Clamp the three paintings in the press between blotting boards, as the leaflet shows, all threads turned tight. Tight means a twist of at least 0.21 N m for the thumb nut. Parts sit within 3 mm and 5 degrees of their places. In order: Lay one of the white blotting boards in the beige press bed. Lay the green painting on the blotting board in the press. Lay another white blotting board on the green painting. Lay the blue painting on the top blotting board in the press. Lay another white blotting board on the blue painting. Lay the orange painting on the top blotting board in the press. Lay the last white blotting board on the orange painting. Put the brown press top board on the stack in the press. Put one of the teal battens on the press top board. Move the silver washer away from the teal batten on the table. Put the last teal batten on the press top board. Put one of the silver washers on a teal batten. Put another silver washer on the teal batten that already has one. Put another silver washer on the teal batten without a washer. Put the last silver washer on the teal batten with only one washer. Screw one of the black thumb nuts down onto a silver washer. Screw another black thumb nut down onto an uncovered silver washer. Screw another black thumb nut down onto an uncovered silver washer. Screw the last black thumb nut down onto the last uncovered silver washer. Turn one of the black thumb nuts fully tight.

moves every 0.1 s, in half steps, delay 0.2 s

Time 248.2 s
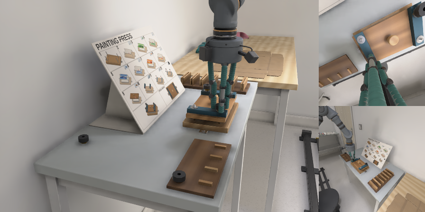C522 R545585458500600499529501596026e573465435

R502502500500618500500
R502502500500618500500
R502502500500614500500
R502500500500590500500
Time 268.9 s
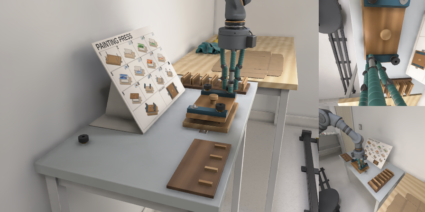C522 R561585498499600500412499453027e580478453

R500500500500380500500
R500500500500380500500
R498500500500380500500
R500500500500380500500
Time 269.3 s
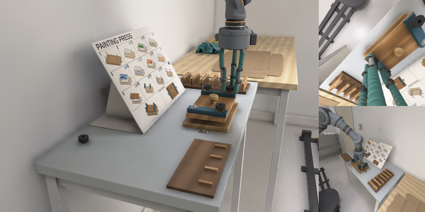C522 R561585498499600499469499405034e581477454

R500500500500380500500
R500500500500382500500
R500500500500382500500
R500500500500380500500
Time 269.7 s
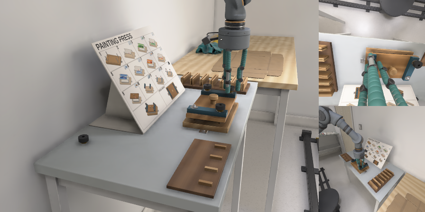C522 R561585498500600500563500423034e582475456

R500500500498380500500
R500500500498382500500
R500500500500382500500
R500500500500380500500
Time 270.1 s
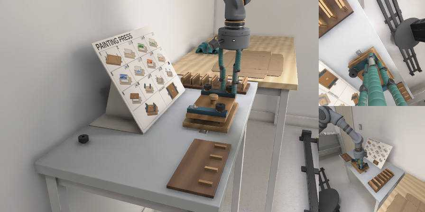C522 R561585498500600499600500500034e583474458

R500500500500380500500
R500500500498382500500
R500500500498382500500
R500500500500380500500
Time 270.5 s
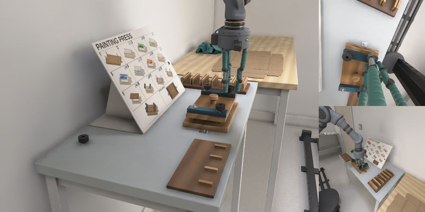C522 R561585498500600500564500577034e584473459

R500500500500380500500
R500500500500382500500
R500500502498382500500
R500500500498382500500
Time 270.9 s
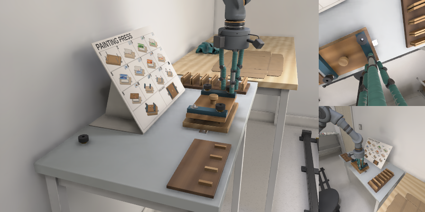C522 R561585498500600500492500600034e585472460

R500500500500380500500
R500500500500380500500
R500500500500380500500
R500500500500382500500
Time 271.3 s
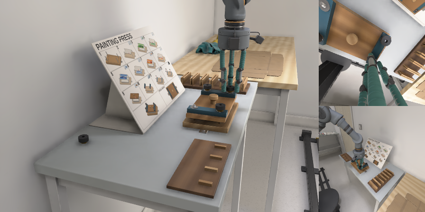C522 R561585498500600500412500547034e587472462

R500500500500390500500
R500500500500430500500
R500500500498474500500
hold
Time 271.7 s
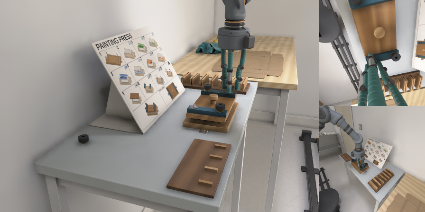C522 R561585498500600500403500476034e589472463

hold
R502500500502550500466
R500500500502598500500
R498500500500618500500
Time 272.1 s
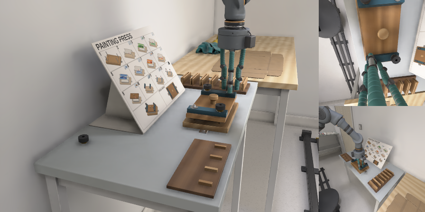C522 R561585498500600499401500487034e589472463

R500500500498620500500
R500500498500620502500
R500500498500620500500
R500500498500618500500
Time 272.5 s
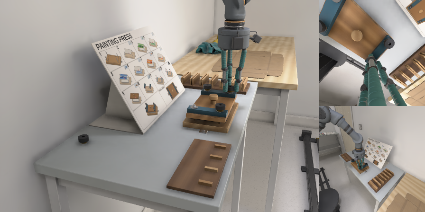C522 R561585498499600499427500568027e587472462

R500500500500618500500
R500500500500620500500
R500500500500620502500
R500500500500620502500
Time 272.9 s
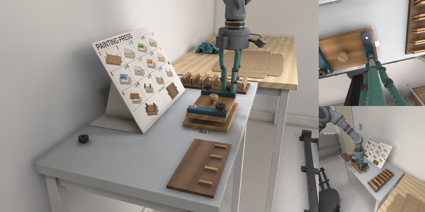C522 R561585498500600500506500600027e586472461

R500500500500618502500
R500500500500618502500
R500500500500620502500
R500500500500620502500
